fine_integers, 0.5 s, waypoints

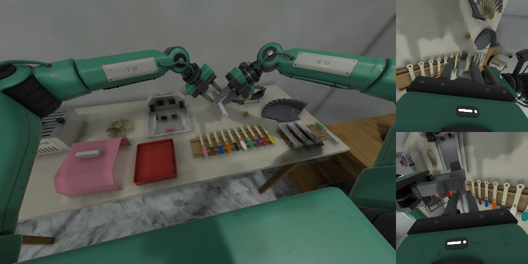R 536 -188 167, 0 71 -71, 0 -71 -71, 25. L 579 -184 167, -1 -70 -72, 0 -72 70, 40. Base. Head -12 49. Camera 132 -17 481, 64 -13 -75, -20 -98 0
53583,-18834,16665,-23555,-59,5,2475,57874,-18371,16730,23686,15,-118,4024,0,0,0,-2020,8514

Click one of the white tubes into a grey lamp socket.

53580,-18840,16667,-23554,-61,4,1870,57886,-18443,16720,23685,13,-110,24,-3,-19,-1,-1998,8506
